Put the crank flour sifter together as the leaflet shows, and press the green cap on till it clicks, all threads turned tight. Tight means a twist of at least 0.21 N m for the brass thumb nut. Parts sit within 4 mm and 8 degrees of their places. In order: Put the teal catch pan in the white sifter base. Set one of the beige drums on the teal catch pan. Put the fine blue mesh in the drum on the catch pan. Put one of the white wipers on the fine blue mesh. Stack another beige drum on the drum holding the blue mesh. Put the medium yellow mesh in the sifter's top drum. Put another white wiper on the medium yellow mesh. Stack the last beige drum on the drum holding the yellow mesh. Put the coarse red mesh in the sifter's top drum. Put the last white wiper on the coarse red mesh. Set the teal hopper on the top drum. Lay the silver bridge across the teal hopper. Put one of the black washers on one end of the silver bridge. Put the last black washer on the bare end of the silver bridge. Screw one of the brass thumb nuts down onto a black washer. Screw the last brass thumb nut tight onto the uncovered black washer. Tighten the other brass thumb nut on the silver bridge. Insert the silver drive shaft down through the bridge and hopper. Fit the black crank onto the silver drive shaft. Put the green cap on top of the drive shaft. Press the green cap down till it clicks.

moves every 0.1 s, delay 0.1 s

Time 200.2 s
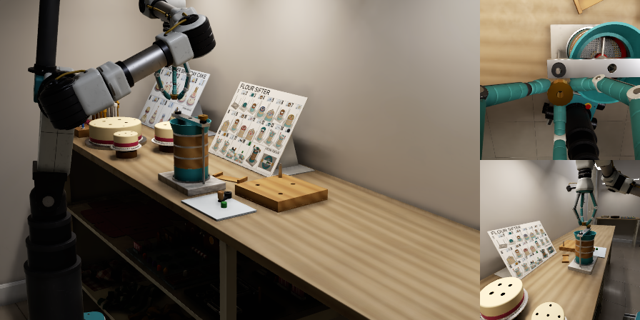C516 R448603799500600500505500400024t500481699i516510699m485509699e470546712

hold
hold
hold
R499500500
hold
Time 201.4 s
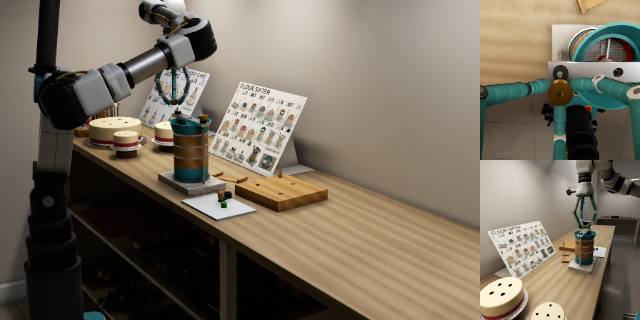C516 R448606799500600500506500400024t500481699i516510699m485509699e471548712

R501502502
R504504504
R506507505
R506507505
R504506504
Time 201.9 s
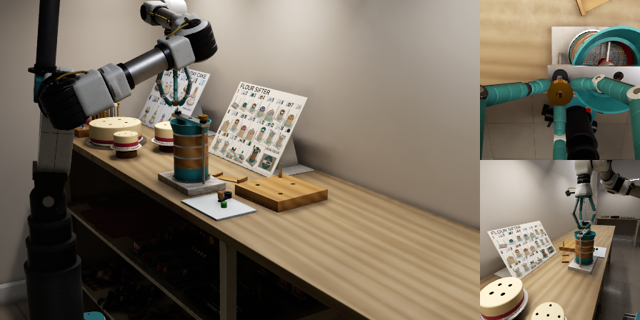C516 R449607800500600500506500400024t500481699i516510699m485509699e471549712

R501505503
R500505502
R499504501
R499504500
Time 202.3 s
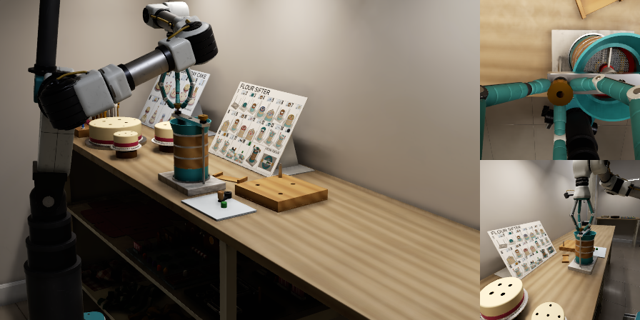C516 R450610801500600500506500400024t500481699i516510699m485509699e471550713

hold
R498502500
hold
hold
R499500500500522500500e498493498
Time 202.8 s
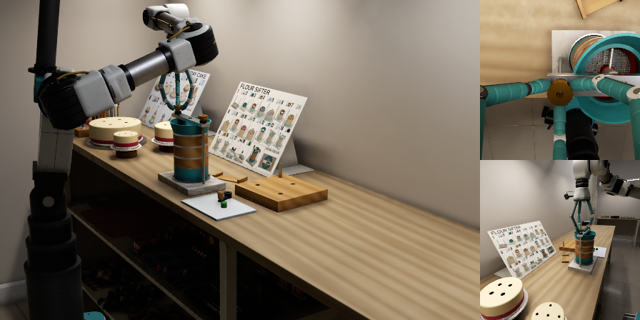C516 R450611801500600500506500400024t500481699i516510699m485509699e472551713

R499500500500544500500
R499500500500561500500e494483497
R499500500500565500500
R499500500500566500500e492481497
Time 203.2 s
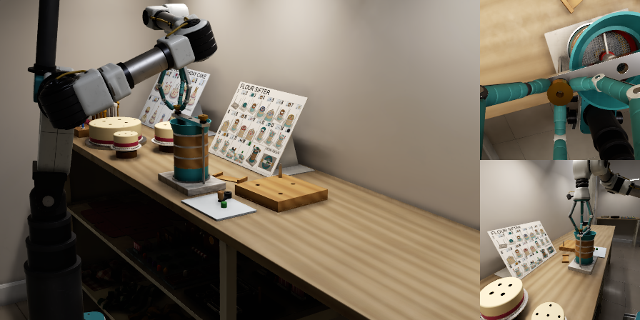C516 R450611801500600500467500406024t500481699i517509699m485509699e471548712

R499500500500567500500
R499500500500567500500e489478498
R499500499500567500500
R499499499500567500500e487477497
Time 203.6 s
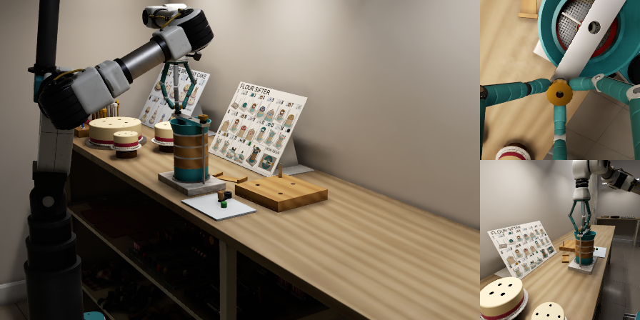C516 R450611801500600500410500456024t500481699i517509699m485509699e468541711

R499499499500568500500
R499500499500568500500e484476499
R499500499500567500500
R499499499500567500500e480475500
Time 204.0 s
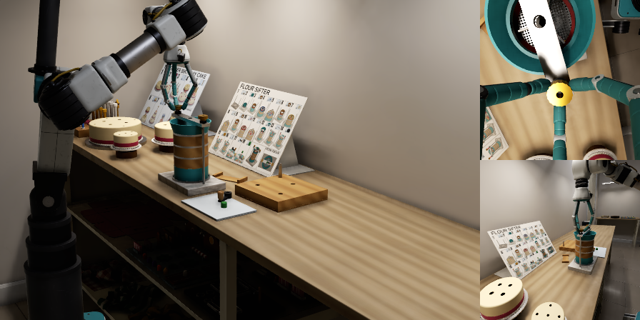C516 R451611801500600500406500533024t500481699i516509699m484509699e463533710

R498500499500567500500
R498499499500567500500e477476502
R498499499500567500500e475477503
R498499499500567500500
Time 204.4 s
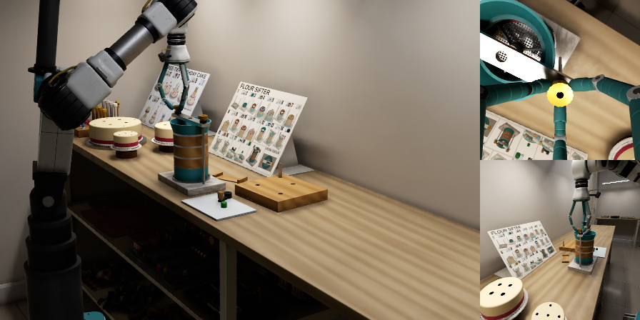C516 R451611801500600500456500590024t500482699i516510699m484509699e456525711

R498499500500567500500e484487503
R498499500500567500500e494496502
R498500500500567500500e501501501
R499500500501567500500e501501500
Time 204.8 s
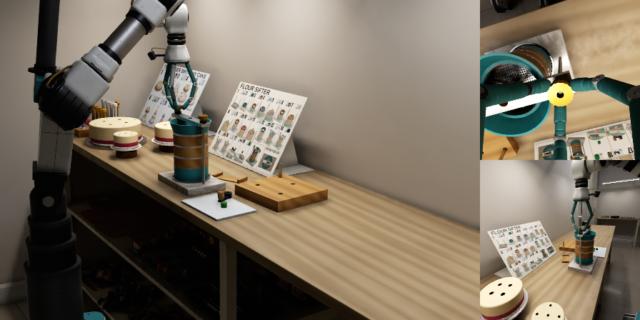C516 R451611801500600500533500594024t500482699i516510699m484509699e450519711

R499499500500567500500e500500500
R498499500500567500500e502502500
R498499500500567500500e503503501
R499499500500567500500e502502500
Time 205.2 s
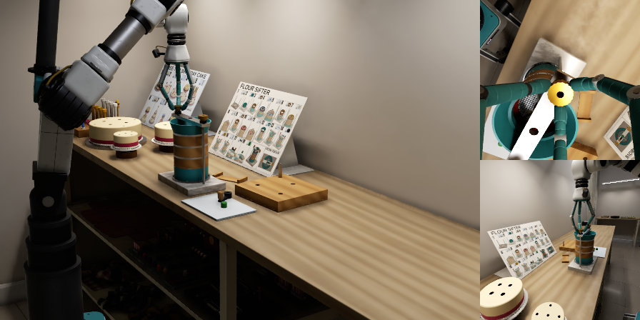C516 R450611801500600500590500543024t500482699i517509699m485509699e449519711

R499499500500567500500e500500500
R499499500500567500500e501501501
R499499500500567499500
R499499500500567499500t500510497i485492494m513490495
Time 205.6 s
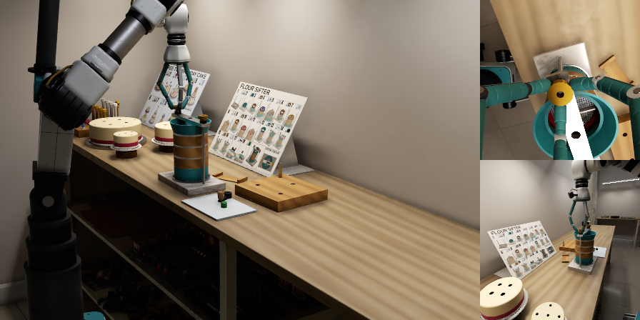C516 R450611801499600500594500467024t500482699i517509699m485509699e450519711

R499499500500564499500
R499499500500545500500
R499499500500524500500
hold
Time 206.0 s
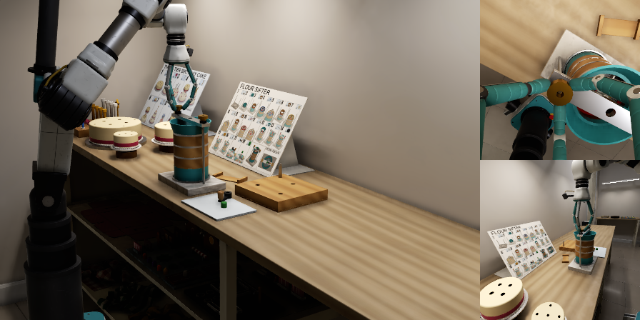C516 R450611801500600500549500413024t500481699i516509699m484508699e443515713

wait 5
R499498500
hold
hold
Rt500505499i493496498m507496498
R499498500501497500500t500499500i500499500m501500500
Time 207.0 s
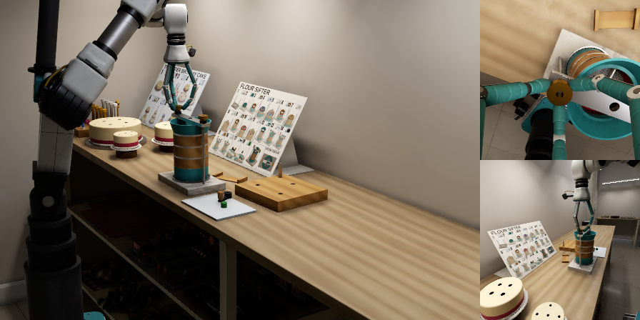C516 R450611801500600500543500410024t500481699i516509699m484508699e443515713

R498498500501479500500i501500500m499500500
R498499500500457500500t500499500i501501500m499501500e521514496
R499499500500441500500t500498500i502501500m499501500
R499500500499435500500t500497500m498502500e529524497
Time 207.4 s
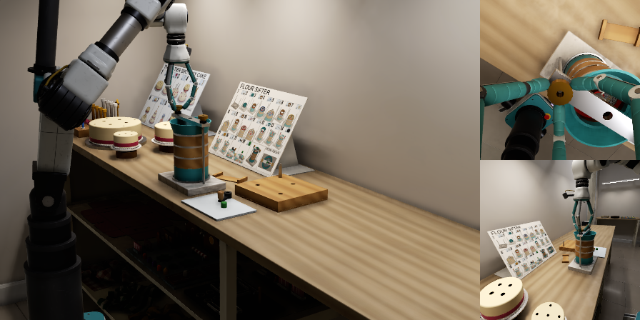C516 R450611801500600500567500426029t500479699i518511699m482509699e446516712

R499500500500433500500i502500500
R498500500500433499500m497502500e526525498
R498500500500433500500t500499500i501501500
R498499500500433499500i501501500e522525499
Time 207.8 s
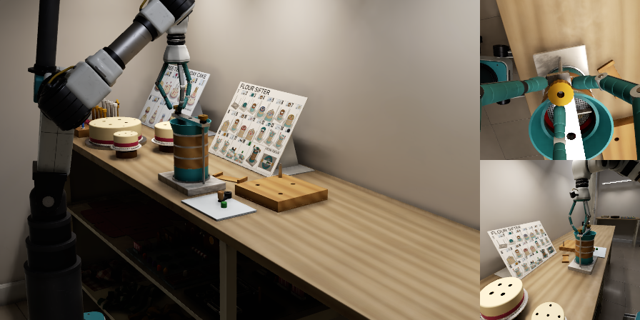C516 R450611801500600500600500495034t500476699i520511699m479511700e456524710

R499499500500432500500
R499499500500432500500m500501500e518524501
R499499501499433500500
R499499501499433499500
